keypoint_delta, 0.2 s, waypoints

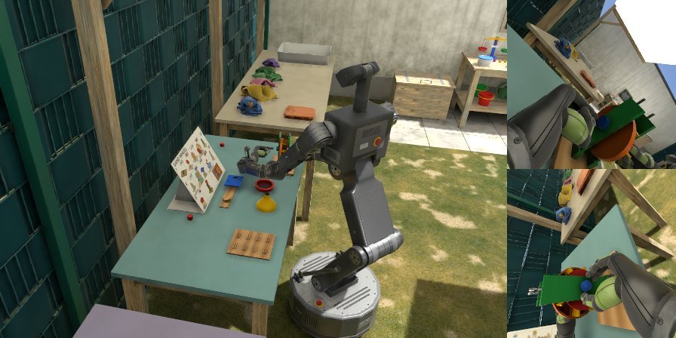R 253 1168 2141, -99 0 17, 15 50 85, 32, tips 15 23 124, 24 70 125, 6 70 125, -10 40 66, -21 39 59. L 129 1171 2158, 96 -4 28, 28 6 -96, 0, tips 21 -44 80, 17 -48 125, 6 -44 75, -10 -40 67, -22 -38 60. Base. Camera 1282, 1 52 86, 100 -2 0

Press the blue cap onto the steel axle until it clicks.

R495500501498498496500502504t500499500i500500500m500499500r500500500l500500500 L500500500t500500500i500500500m500500501r500500500l500500501 B500500500
